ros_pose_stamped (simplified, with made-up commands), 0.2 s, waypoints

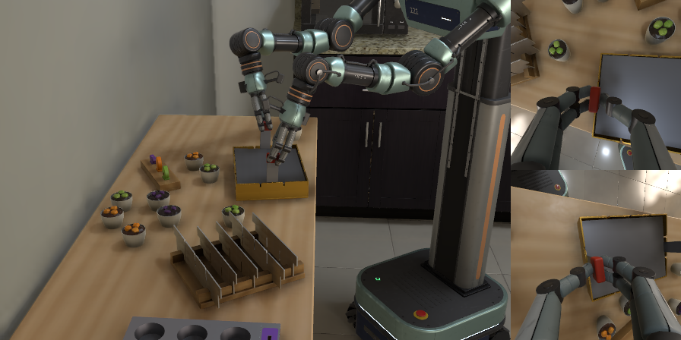R 637 -61 110, -5 38 -92, 45 84 32, 7, tips 0 -11 144, 12 13 146, -12 13 146. L 725 151 113, 43 0 -90, -34 -93 -16, 6, tips 0 11 145, 12 -12 145, -12 -12 146. Base. Camera 1412 1411 756, -41 -81 -43, -89 46 -2
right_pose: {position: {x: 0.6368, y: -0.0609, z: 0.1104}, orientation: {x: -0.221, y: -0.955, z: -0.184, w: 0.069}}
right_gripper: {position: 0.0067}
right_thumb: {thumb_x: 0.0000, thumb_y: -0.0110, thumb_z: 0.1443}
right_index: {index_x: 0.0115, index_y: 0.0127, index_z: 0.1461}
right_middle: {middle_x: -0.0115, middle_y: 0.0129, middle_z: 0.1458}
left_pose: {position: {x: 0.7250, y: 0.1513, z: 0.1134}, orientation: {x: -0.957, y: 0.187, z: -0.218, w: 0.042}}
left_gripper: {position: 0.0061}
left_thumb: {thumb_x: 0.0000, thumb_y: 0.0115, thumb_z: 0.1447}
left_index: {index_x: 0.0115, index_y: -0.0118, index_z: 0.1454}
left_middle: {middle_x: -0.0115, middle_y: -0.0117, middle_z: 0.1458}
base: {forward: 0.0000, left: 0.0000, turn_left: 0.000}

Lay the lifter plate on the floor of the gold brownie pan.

right_pose: {position: {x: 0.6379, y: -0.0600, z: 0.0909}, orientation: {x: -0.221, y: -0.956, z: -0.182, w: 0.067}}
right_gripper: {position: 0.0000}
right_thumb: {thumb_x: 0.0000, thumb_y: 0.0152, thumb_z: 0.1293}
right_index: {index_x: 0.0115, index_y: -0.0120, index_z: 0.1332}
right_middle: {middle_x: -0.0115, middle_y: -0.0119, middle_z: 0.1332}
left_pose: {position: {x: 0.7264, y: 0.1530, z: 0.0897}, orientation: {x: -0.957, y: 0.186, z: -0.218, w: 0.040}}
left_gripper: {position: 0.0000}
left_thumb: {thumb_x: 0.0000, thumb_y: -0.0167, thumb_z: 0.1286}
left_index: {index_x: 0.0115, index_y: 0.0109, index_z: 0.1339}
left_middle: {middle_x: -0.0115, middle_y: 0.0121, middle_z: 0.1329}
base: {forward: 0.0002, left: 0.0001, turn_left: 0.000}
